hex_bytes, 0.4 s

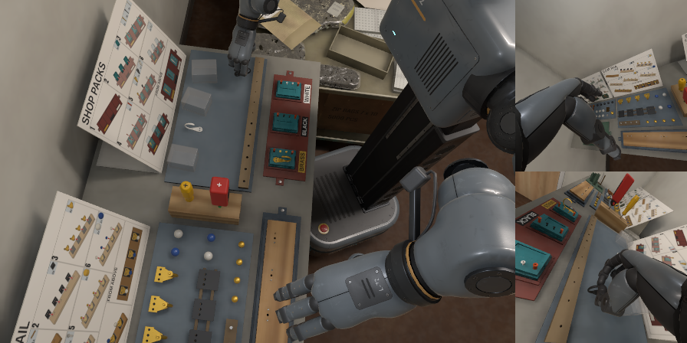R 17 1044 743, 1 100 -2, -36 -2 -93, 0, tips 17 39 107, 24 52 109, 6 44 67, -13 41 60. L 120 540 43, 0 100 0, 94 0 34, 96, tips 17 13 122, 29 -106 123, 6 -107 125, -18 -107 121. Base. Camera 1097, 5 93 36, 100 -6 0

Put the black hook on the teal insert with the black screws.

9AC8F37D17B782D875FFF800800800800800800800800800800800800800800800800800800000800800800800800800800800800800800800800800800
